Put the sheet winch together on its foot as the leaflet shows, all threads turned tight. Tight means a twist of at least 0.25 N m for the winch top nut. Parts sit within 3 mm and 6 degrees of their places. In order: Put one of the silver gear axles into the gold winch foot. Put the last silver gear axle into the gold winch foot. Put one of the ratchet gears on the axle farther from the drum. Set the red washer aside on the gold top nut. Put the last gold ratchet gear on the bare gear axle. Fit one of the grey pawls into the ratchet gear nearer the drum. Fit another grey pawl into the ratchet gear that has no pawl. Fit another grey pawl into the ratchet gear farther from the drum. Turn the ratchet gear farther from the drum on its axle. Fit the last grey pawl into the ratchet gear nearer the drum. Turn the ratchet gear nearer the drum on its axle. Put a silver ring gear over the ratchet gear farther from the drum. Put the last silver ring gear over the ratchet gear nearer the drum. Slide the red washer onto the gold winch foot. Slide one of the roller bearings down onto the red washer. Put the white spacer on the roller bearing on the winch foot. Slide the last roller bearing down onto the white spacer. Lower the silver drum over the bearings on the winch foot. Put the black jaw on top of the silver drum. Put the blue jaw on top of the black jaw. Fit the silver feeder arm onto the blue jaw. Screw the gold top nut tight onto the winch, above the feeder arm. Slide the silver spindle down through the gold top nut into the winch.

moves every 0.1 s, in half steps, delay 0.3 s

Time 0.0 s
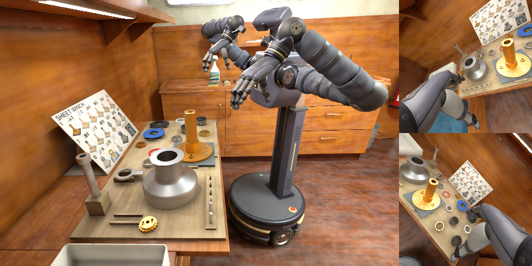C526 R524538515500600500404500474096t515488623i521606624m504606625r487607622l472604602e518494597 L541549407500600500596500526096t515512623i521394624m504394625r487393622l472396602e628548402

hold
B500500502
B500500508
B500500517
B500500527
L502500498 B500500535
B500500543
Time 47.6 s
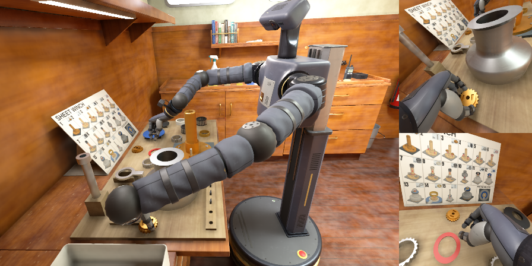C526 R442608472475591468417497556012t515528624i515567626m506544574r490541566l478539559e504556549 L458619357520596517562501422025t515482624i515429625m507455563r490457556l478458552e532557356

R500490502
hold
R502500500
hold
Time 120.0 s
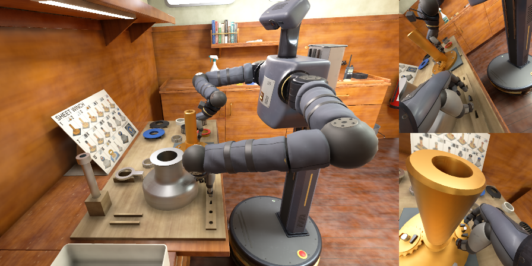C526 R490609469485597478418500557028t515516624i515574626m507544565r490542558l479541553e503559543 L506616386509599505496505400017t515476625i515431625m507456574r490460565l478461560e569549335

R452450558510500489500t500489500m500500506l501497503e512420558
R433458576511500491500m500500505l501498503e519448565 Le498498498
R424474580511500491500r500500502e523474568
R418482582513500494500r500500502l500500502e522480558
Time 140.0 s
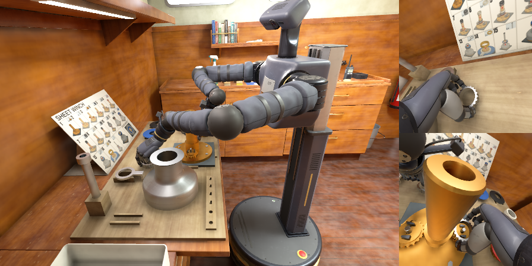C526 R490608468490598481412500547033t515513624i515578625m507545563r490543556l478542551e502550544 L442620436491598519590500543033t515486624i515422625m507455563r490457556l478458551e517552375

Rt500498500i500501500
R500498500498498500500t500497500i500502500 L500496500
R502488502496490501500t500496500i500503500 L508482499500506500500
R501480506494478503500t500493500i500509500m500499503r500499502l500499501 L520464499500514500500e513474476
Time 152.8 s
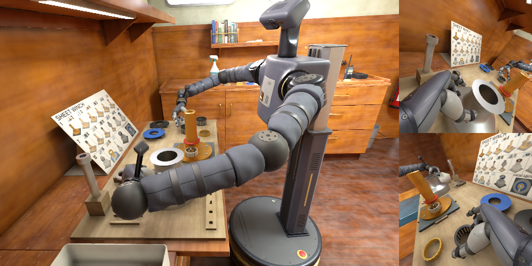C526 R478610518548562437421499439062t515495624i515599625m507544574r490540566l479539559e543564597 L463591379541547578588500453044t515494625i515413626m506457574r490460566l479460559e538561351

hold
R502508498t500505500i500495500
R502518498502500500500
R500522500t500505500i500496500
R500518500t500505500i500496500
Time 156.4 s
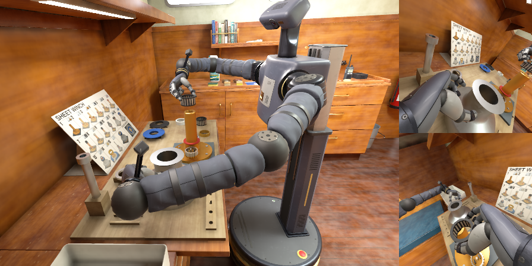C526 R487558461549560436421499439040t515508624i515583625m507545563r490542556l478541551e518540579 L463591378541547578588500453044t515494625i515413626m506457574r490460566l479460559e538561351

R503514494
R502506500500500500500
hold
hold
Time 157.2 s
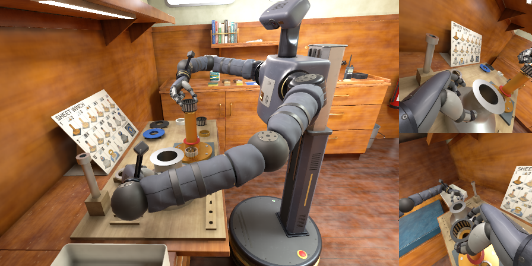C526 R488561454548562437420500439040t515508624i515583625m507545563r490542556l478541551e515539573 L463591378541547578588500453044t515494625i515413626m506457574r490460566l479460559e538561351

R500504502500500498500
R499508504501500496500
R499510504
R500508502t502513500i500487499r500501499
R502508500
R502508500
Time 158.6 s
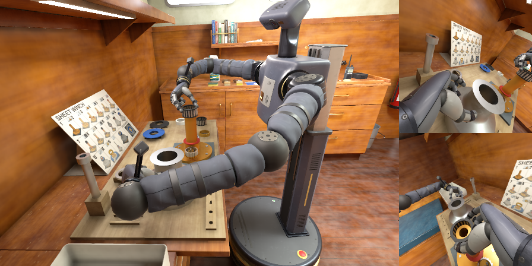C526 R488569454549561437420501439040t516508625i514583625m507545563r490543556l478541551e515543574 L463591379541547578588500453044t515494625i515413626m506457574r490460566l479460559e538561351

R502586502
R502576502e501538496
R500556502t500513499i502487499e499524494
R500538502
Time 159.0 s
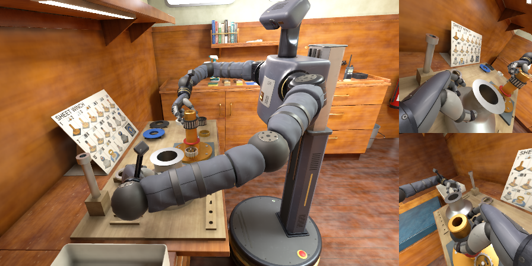C526 R488585454549561437421501439040t516508625i514583625m507545563r490543556l478541551e515552574 L463591378541547578588500453044t515494625i515413626m506457574r490460566l479460559e538561351

R500522502
R500512500
hold
hold
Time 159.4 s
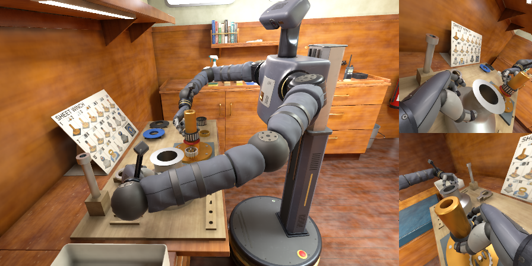C526 R488596455549561437421501439040t516509625i515583625m507545563r490543556l478541551e515557573 L463591378541547578588500453044t515494625i515413626m506457574r490460566l479460559e538561351

hold
hold
Rt500509499i501490499
R502496502t500503500i500497500
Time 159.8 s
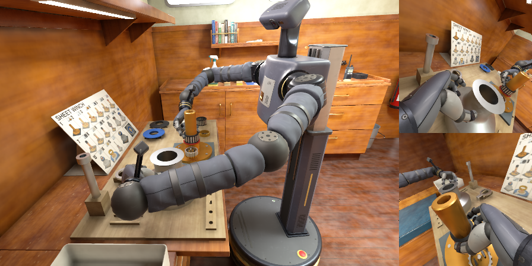C526 R488597454549561437420501439040t515508625i515583625m507545563r490543556l478541551e515557573 L463591378541547578588500453044t515494625i515413626m506457574r490460566l479460559e538561351

Rt500499500i500501500
R500494502500502500500t500498500i500502500
R499484506500510500500t500497500i500503500
R496474514498518502500t500496500i500504500
R492478529497524504500t500488500i500512500m500499505r500498504l500499502
R488488543497526504500t500490500i500512500m500499506r500499504l500498505
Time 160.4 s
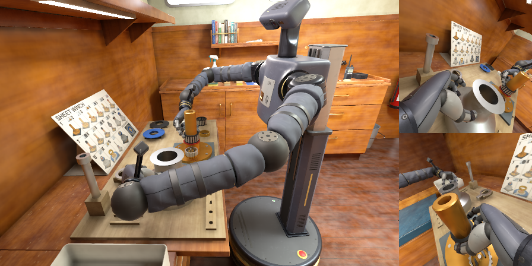C526 R488596455548561437420501441044t515506624i515585625m507545563r490543556l478541551e515554574 L463591378541547578588500453044t515494625i515413626m506457574r490460566l479460559e538561351

R487492549498528502500m500500506r500498507l500499504e531482541
R486496561498532500500m500500506
R482506588498540500500m500500505r500500504l501500502
R478516612498546500500m500499504r500500502l500500502
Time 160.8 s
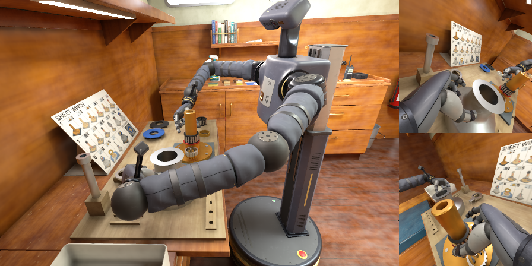C526 R486592461534561428410498456060t515496625i515598625m507544568r490541559l478540554e520545581 L463591378541547578588500453044t515494625i515413626m506457574r490460566l479460559e538561351

R483522621498548500500r500500502l500500502
R488524617500548500500l500500502
R488526615500546498500r500500502
R486528615500546498500
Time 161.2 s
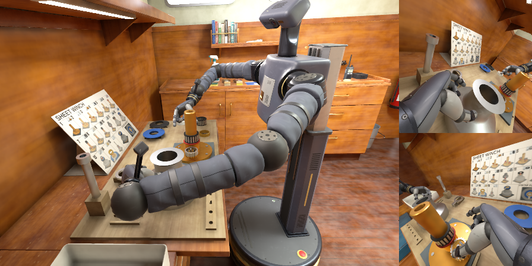C526 R481594481511560421401498485061t515495624i515599625m507544573r490541564l478540557e538557596 L463591379541547578588500453044t515494625i515413626m506457574r490460566l479460559e538561352

R484528615500546498500l501499501
R484528613500544498500
R484530615502544498500
R484530613502546498500
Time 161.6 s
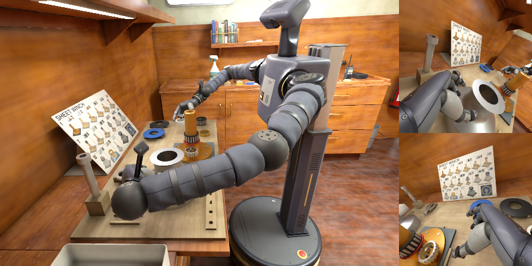C526 R477599506484560421402499519061t515495624i515599625m507543574r490541566l478540559e557559605 L463591378541547578588500453044t515494625i515413626m506457574r490460566l479460559e538561352

R487530611500548498500
R487530607500548498500
R489530595502548500500
R490528571502544500500
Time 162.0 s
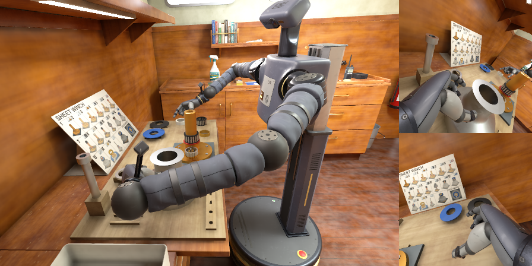C526 R474605528463561430411500546061t515495624i515599625m507543574r490541566l479539560e565556607 L463591379541547578588500453044t515494625i515413626m506457574r490460566l479460559e538561352

R495528538500532498500
R498522514500520498500e480512495
R500512502
hold
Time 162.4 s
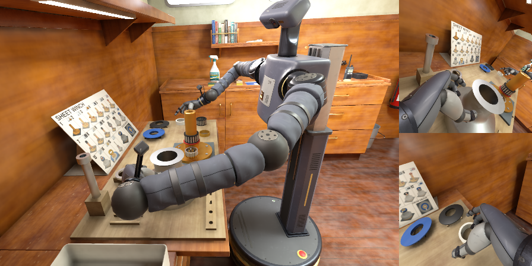C526 R470612550440561448435500576061t515495624i515599625m507543574r490541566l479539560e568556608 L463591379541547578588500453044t515494625i515413626m506457574r490460566l479460559e538561351

R502502498
R502502500500500500500
hold
R500500500
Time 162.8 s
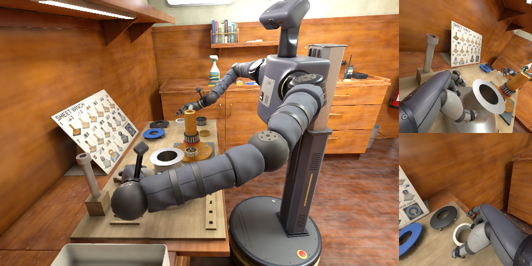C526 R470614551438562452439500579061t515495624i515599625m507543574r490541566l479539560e566556608 L463591378541547578588500453044t515494625i515413626m506457574r490460566l479460559e538561351

hold
hold
R500508500t500505500i500495500
R500518500
R500520500i500496500
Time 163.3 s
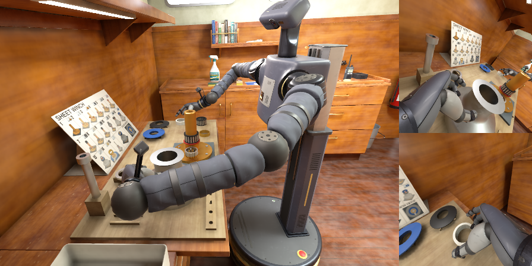C526 R470614551438562452439500579061t515495624i515599625m507543574r490541566l479539560e566556608 L463591378541547578588500453044t515494625i515413626m506457574r490460566l479460559e538561351

R500516500t500504500i500496500
R500514500t500504500i500495500
R502510500t500504500
R500506500t500504500i500496500
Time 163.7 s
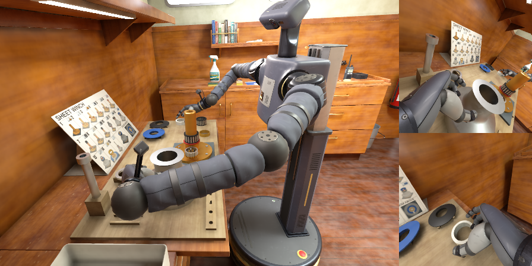C526 R470618551438562452439500579053t515500625i515593626m507543574r490541566l479539560e565558607 L463591379541547578588500453044t515494625i515413626m506457574r490460566l479460559e538561351

R500502500t500504500i500495500
Rt500504500
Rt500504500i500495500
Rt500504500i500495500
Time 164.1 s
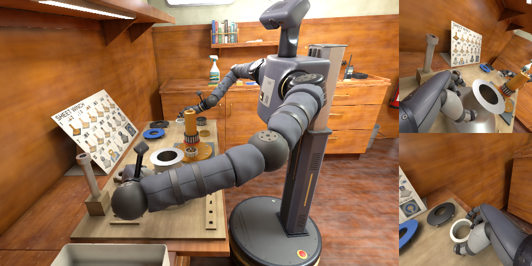C526 R470619551438562452439500579045t515505625i515587625m507543574r490541566l479539560e565559607 L463591379541547578588500453044t515494625i515413626m506457574r490460566l479460559e538561351

Rt500499500i500499500
Rt500504500i500496500r500500499
Rt501510500i501491500m500500497r500500497l500500498
Rt501514499i501487499
Rm500500497r500500497l501500497
R500496500t501514499i501486499m500500497r500500497
R500480498500494500500m500500497r500500497l501501497
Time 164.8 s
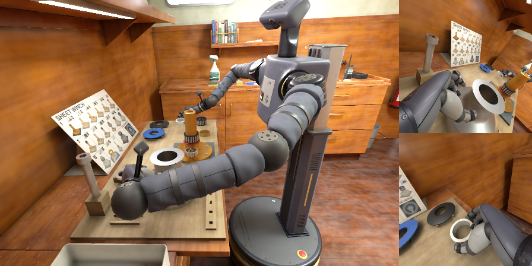C526 R470619551438562452439500579040t515508625i515583626m507543572r490541565l479539558e565559607 L463591379541547578588500453044t515494625i515413626m506457574r490460566l479460559e538561351

R501460490500488500500m500500497r500500497
R503442462498476498500m500500497r500500497l500500498
R505430434497466495500m500500497l500500498
R506428414497464495500m500500497r500501497l500500498
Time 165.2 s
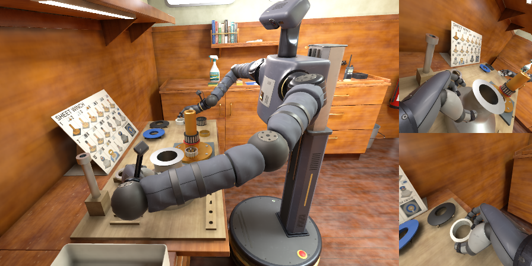C526 R470616550439562450437500578039t515509624i515583625m507543568r490540561l479539555e567556608 L463591379541547578588500453044t515494625i515413626m506457574r490460566l479460559e538561351

R507430404497464495500
R510432400497464495500m500501498l500501499
R510432400496466497500r499501499l500501499
R510434400496468497500
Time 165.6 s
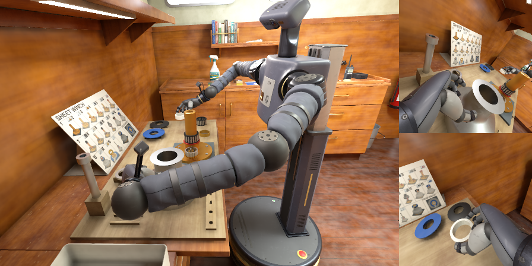C526 R472602535454562437421504561039t515509624i515583626m507543565r491541558l479540553e565554608 L463591379541547578588500453044t515494625i515413626m506457574r490460566l479460559e538561351

R512436399496470497500e438504479
R514436399496472499500m500501499r500501499l500501499e433500475
R516436399496472499500e429500470
R518438400496474501500e426498464
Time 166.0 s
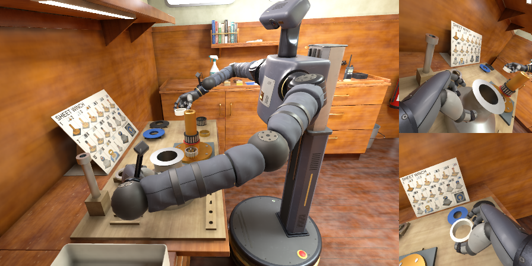C526 R475588513472561426409507540040t515509624i515583626m507544563r490542557l479541552e555556604 L463591379541547578588500453044t515494625i515413626m506457574r490460566l479460559e538561351

R520438400495476503500
R524440398497476504500
R526442397497476504500
R529452393499476506500e421488432
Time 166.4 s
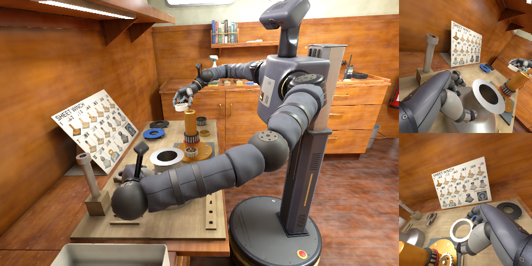C526 R479574491487559420402507521040t515509624i515583626m507545562r490543556l478542551e539555596 L463591379541547578588500453044t515494625i515413626m506457574r490460566l479460559e538561351

R531464393501476506500e424486425
R527480405503476506500e437488431
R523494422505476507500
R513508453505484505500
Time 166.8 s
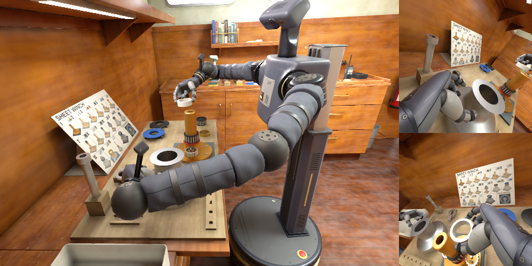C526 R485563468500559419400504503040t515509624i515583626m507545562r490543556l478542551e521553582 L463591379541547578588500453044t515494625i515413626m506457574r490460566l479460559e538561351

R506516483501490504500
R502514498500496502500
hold
R500502502
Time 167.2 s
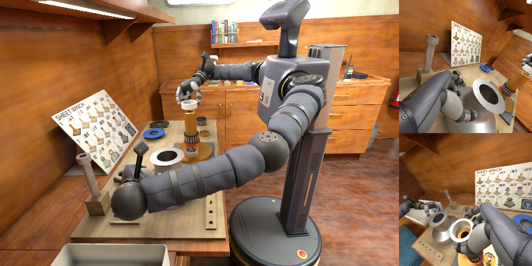C526 R489563454509562422401500489040t515509624i515583626m507545562r490543556l478542551e515553574 L463591378541547578588500453044t515494625i515413626m506457574r490460566l479460559e538562351

hold
R500500500
hold
hold
